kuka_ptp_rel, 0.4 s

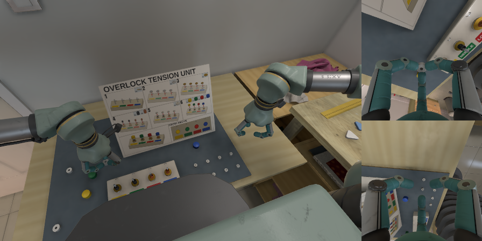R joints 95 75 -112 124 -126 89 49, 358 -379 136, 0 0 -100, -91 42 0, 36, tips 0 -26 132, 23 13 133, -23 13 133. L joints 84 36 -104 118 -130 92 -63, 414 141 109, 0 0 -100, -49 -87 0, 15, tips 0 16 132, 14 -8 132, -13 -7 132. Torso joints 391. Base. Head -18 51. Camera 97 -25 659, 59 -20 -78, -32 -95 0

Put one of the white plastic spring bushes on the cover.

R: PTP_REL {A1 0.01, A2 -0.04, A3 0.00, A4 0.02, A5 -0.01, A6 0.03, A7 0.05}
L: PTP_REL {A1 -2.78, A2 -8.50, A3 -0.14, A4 6.93, A5 -5.83, A6 4.14, A7 14.04}
L: GRIP(0.7)
